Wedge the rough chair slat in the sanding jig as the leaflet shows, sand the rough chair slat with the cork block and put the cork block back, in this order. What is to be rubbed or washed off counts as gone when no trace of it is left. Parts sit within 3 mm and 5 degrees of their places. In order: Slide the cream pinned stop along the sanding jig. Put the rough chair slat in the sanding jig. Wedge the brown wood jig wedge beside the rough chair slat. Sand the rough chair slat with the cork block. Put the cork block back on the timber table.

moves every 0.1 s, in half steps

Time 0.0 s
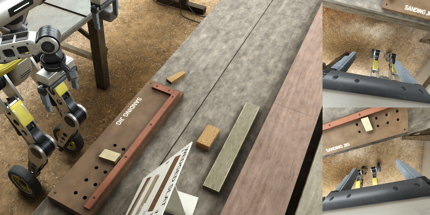C545 R428700459500600500449500414110e357657454 L451699568500600500448500414110e457655639

hold
B503500496
B513500486
B525499473
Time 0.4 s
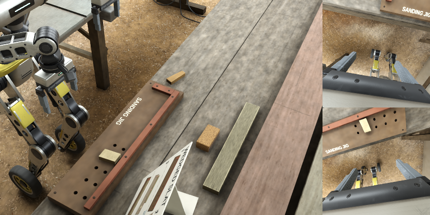C545 R427699456501600500446500416110e356657453 L454698564500600500446500416110e460655636

R502504496 L503502495 B537499460
B548498448
B556497439
R500502497 B561496433
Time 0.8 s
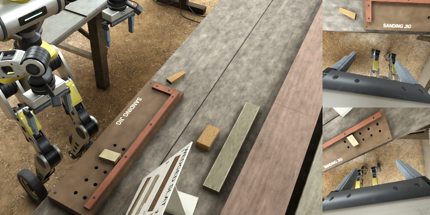C545 R424700432500600500433500425110e354657442 L468699534500600500433500426110e484655608

B563496430
L498500499 B563496430
B561496433
B556497438
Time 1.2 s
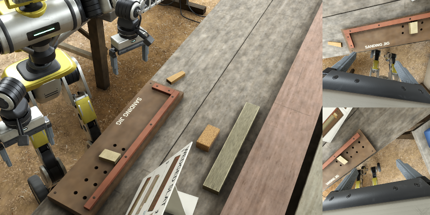C545 R415700403500600500419501441110e348657427 L479699494500600500419500441110e510655562

B549497446
R499498502 B540498456
B529499468
R501498503 B516500482
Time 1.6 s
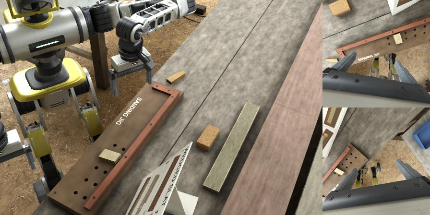C545 R406700387500600501413501451110e342657419 L481699469500600500413500451110e521655530

L500498504
hold
R502498501
L500500500
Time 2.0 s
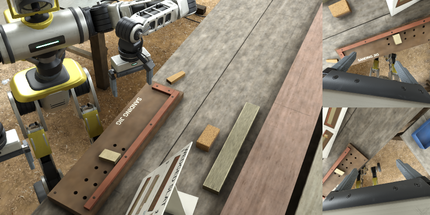C545 R407699387500600500413500451110e342656418 L481699470500600500412500452110e522655528

R501502498
hold
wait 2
E505501
E526505
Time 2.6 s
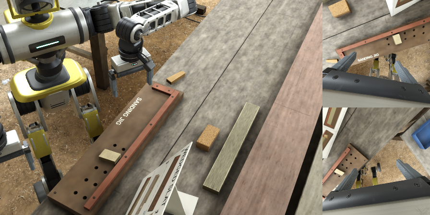C545 R407700387500600500413500451110e342657418 L481699470500600500412500452110e522655528

E558510
E591516
E613520
E619521
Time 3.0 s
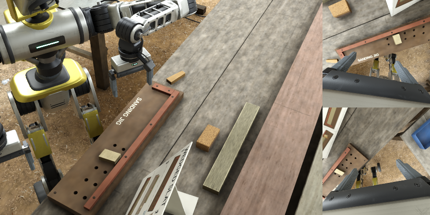C545 R407700387500600500413500451110e342657418 L481699470500600500412500452110e522655528

E605519
E575513
hold
hold
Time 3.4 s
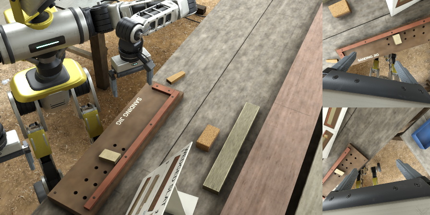C545 R407700387500600500413500451110e342657418 L481699470500600500412500452110e522655528

hold
hold
hold
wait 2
L489520487500500500460
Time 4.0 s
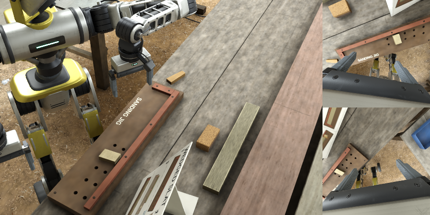C545 R407700387500600500413500451110e342657418 L481699469500600500412500452109e522655528

L480542472500498500460
L472560460500484500468
L466570452500468500500
L461578448500458500500
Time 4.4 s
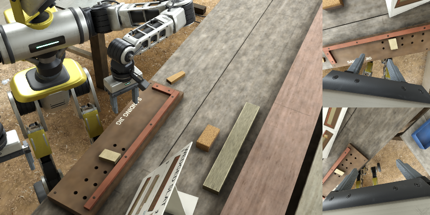C545 R407700387500600500413500451110e342657418 L474713460500600501421501438064e520658518

L458582447500456500500
L458584445498454501500e474522433
L459586444498452501500e470524434
L462588450497452499500
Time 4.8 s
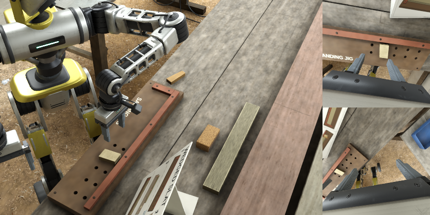C545 R407700387500600500413500451110e342657418 L465731448500600501447501415064e514663503

L467588456497456499500
L479584470498470501500
L490578485498484501500
L497560495498492501500
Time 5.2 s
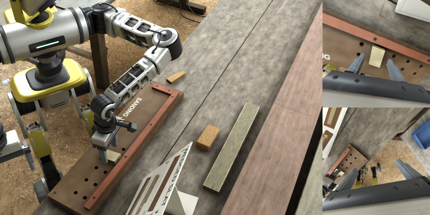C545 R407700387500600500413500451110e342657418 L461749443500600500465500406064e509672494

L500540500e494516492
L500520500500500500500
hold
L500500500
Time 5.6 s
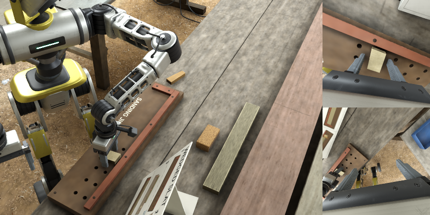C545 R407700387500600500413500451110e342657418 L461753443500600500465500406064e508674493

hold
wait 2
L500500500500500500460
L500500500500500500460
L500500500500500500460
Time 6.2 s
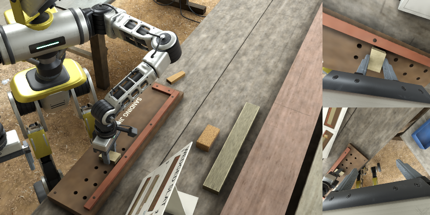C545 R407700387500600500413500451110e342657418 L461753443500600500465500406037e508674493

L500500500500500500490
L500500500500500500490
L500500500500500500490
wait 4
L500488500
L500476500
L500466500
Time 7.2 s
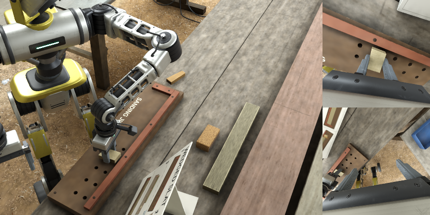C545 R407700387500600500413500451110e342657418 L461750443500600500465500406037e509673493

L499462498
L491462482
L479468461
L464482435
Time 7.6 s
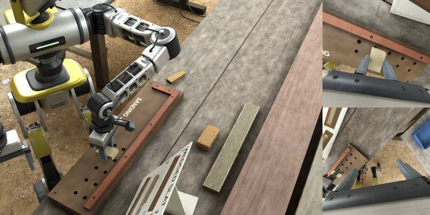C545 R407700387500600500413500451110e342657418 L459743439500600500465500406037e506670491

L453494418
L453504418e428510439
L460510426
L474522451
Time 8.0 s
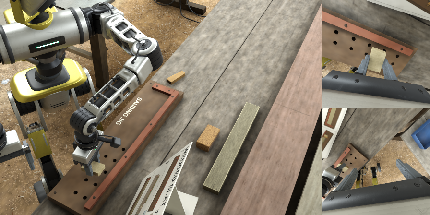C545 R407699387500600500413500451110e342656418 L450743422500600501465501406037e492673479

L487530478
L496522493
L499508498
hold
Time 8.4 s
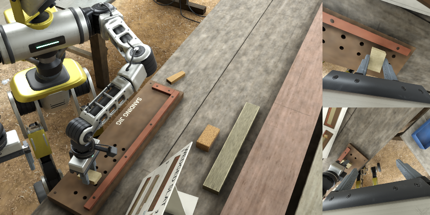C545 R407700387500600500413500451110e342657418 L448747419500600500465500406037e489676477

hold
L500500500500502500500
L500502500
L500506500500502500500
L500510500
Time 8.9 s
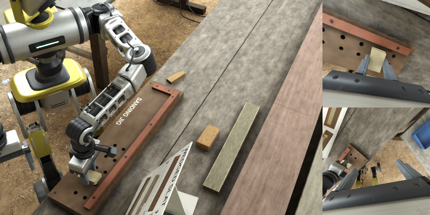C545 R407700387500600500413500451110e342657418 L448748419500600500464500407037e488676477

L500510500
L500510500
L500512500
L500512500
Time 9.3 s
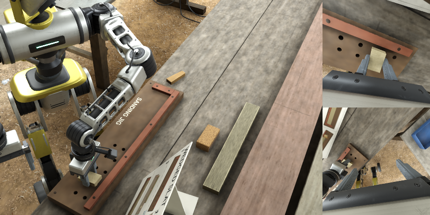C545 R407700387500600500413500451110e342657418 L448750419500600500464500407037e488677476

L500512500
L500510500
L500510500
L500510500
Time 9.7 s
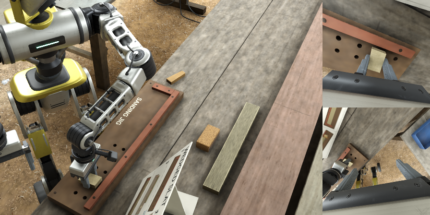C545 R407700387500600500413500451110e342657418 L448752419500600500464500407037e488679476

L500508500
L500504500
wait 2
L500504500500500500518
hold
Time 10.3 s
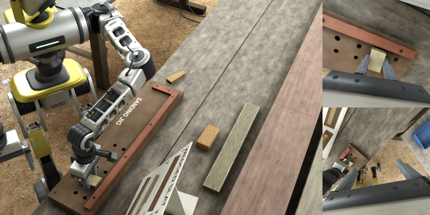C545 R407700387500600500413500451110e342657418 L448753419500600500464500407044e488679476

hold
hold
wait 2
L500474500500500500530
L505450502500502500500
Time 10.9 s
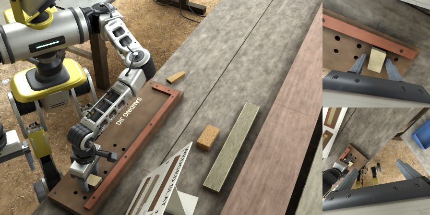C545 R407700387500600500413500451110e342657418 L448752419500600500464500407072e488679476

L527438509500514500500e527458518
L552442519500526500500
L576458528500534500500
L592478533500536500500
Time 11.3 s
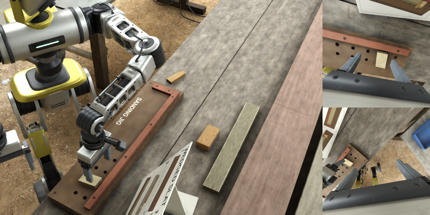C545 R407700387500600500413500451110e342656418 L458740423500600499449500414085e497671482

L599492534502538499500
L597498535502538499500e558498559
L598500537500538500500e551494560
L598500537500538500500
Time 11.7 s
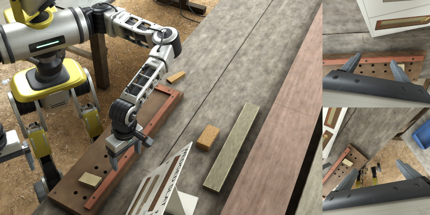C545 R407700387500600500413501451110e342657418 L480739430500600499427500432085e510671495

L598500537502538499500
L600500536502538499500
L600500536500538500500
L598500537500538500500e528502553
